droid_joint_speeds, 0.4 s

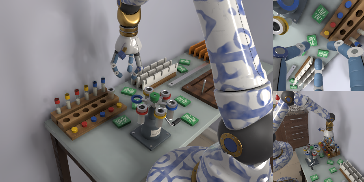R joints 11 29 -5 95 2 57 -19, 524 -123 191, -1 0 -100, 100 5 -1, 40, tips 0 -28 147, 24 14 147, -24 14 146. Torso joints 534. Base. Camera -12 408 653, 55 -60 -58, -71 -70 5

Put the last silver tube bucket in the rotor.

[-0.05, 0.59, 0.06, -0.71, 0.00, 0.12, 0.00, 0.72, 0.000, 0.000, 0.000, 0.000, 0.000, 0.000, 0.000, 0.000, 0.000, 0.000, 0.000, 0.000, 0.000]
